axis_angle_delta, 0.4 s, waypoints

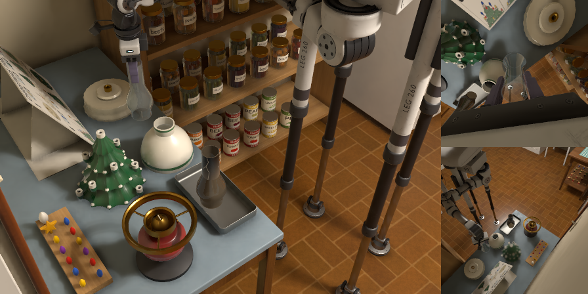R 479 -477 967, -1 0 -100, -68 -73 1, 42. Camera 1197 402 1774, -56 -45 -70, -63 78 0

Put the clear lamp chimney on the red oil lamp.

position: 1.7 1.9 9.9; rotation: -0.37 0.85 0.37 0.1; gripper: 3.6
